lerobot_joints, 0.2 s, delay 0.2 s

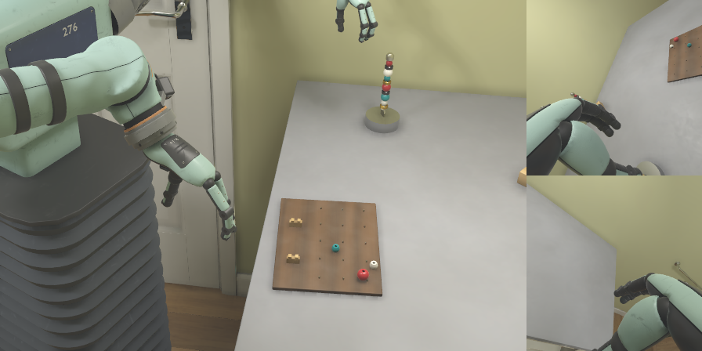R joints 101 67 -80 118 -135 90 -129, 483 -145 308, 0 0 -100, 100 0 0, 81, tips 13 -10 103, 18 89 104, 3 90 105. L joints -39 84 47 97 125 -72 -4, 341 571 249, 1 1 -100, -97 23 -1, 50, tips 13 -8 105, 20 -70 105, 5 -71 105. Torso joints 316. Base. Camera 924 -671 875, -44 67 -60, 84 55 0
{"right_j1.pos": 100.7, "right_j2.pos": 66.5, "right_j3.pos": -79.8, "right_j4.pos": 117.5, "right_j5.pos": -134.7, "right_j6.pos": 89.5, "right_j7.pos": -128.9, "right_grip.pos": 100, "right_thumb_x.pos": 12.6, "right_thumb_y.pos": -10.3, "right_thumb_z.pos": 103.3, "right_index_x.pos": 17.8, "right_index_y.pos": 89.0, "right_index_z.pos": 104.3, "right_middle_x.pos": 3.4, "right_middle_y.pos": 89.6, "right_middle_z.pos": 105.3, "left_j1.pos": -39.1, "left_j2.pos": 84.5, "left_j3.pos": 46.8, "left_j4.pos": 96.6, "left_j5.pos": 124.7, "left_j6.pos": -72.5, "left_j7.pos": -3.7, "left_grip.pos": 62, "left_thumb_x.pos": 12.7, "left_thumb_y.pos": -7.8, "left_thumb_z.pos": 104.7, "left_index_x.pos": 19.9, "left_index_y.pos": -70.1, "left_index_z.pos": 105.2, "left_middle_x.pos": 5.3, "left_middle_y.pos": -70.5, "left_middle_z.pos": 105.0, "t1.pos": 316.1, "forward.pos": 0.0, "left.pos": 0.0, "turn_left.pos": 0.0}

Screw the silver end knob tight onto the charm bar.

{"right_j1.pos": 100.8, "right_j2.pos": 66.5, "right_j3.pos": -79.8, "right_j4.pos": 117.6, "right_j5.pos": -134.8, "right_j6.pos": 89.6, "right_j7.pos": -128.9, "right_grip.pos": 100, "right_thumb_x.pos": 12.6, "right_thumb_y.pos": -10.3, "right_thumb_z.pos": 103.3, "right_index_x.pos": 17.8, "right_index_y.pos": 89.0, "right_index_z.pos": 104.3, "right_middle_x.pos": 3.4, "right_middle_y.pos": 89.6, "right_middle_z.pos": 105.3, "left_j1.pos": -40.6, "left_j2.pos": 84.0, "left_j3.pos": 48.6, "left_j4.pos": 98.4, "left_j5.pos": 123.6, "left_j6.pos": -72.8, "left_j7.pos": -0.5, "left_grip.pos": 62, "left_thumb_x.pos": 12.7, "left_thumb_y.pos": -7.5, "left_thumb_z.pos": 104.7, "left_index_x.pos": 19.8, "left_index_y.pos": -70.1, "left_index_z.pos": 105.1, "left_middle_x.pos": 5.3, "left_middle_y.pos": -71.1, "left_middle_z.pos": 104.9, "t1.pos": 316.1, "forward.pos": -0.1, "left.pos": 0.0, "turn_left.pos": 0.0}
